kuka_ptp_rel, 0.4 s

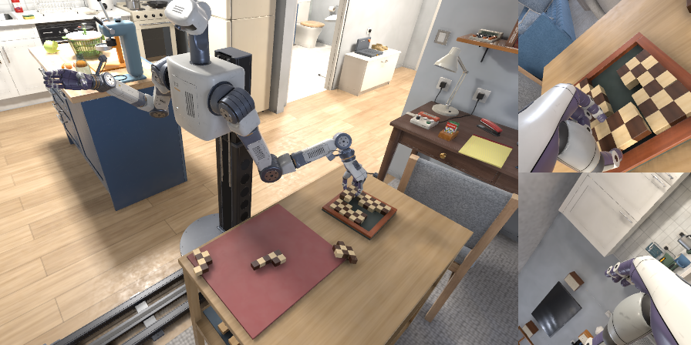R joints -15 38 34 138 -88 24 -131, 434 -286 463, 45 88 15, 80 -47 37, 96, tips 15 -12 123, 21 106 124, 4 106 125, -13 107 122, -28 104 102. L joints -22 6 146 94 37 -91 -46, -295 552 58, 0 0 -100, -1 -100 0, 25, tips 15 -19 124, 14 -73 125, 7 -45 63, -10 -43 56, -22 -41 51. Torso joints 698. Base. Camera 720 955 883, -59 -55 -60, -71 71 5

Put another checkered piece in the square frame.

L: PTP_REL {A1 0.35, A2 -0.16, A3 -0.23, A4 -0.51, A5 -0.09, A6 0.83, A7 -0.38}
L: GRIP(10.4)
L: SET_thumb({thumb_x 0.0, thumb_y 1.9, thumb_z 1.9})
L: SET_index({index_x 0.2, index_y -3.0, index_z 1.0})
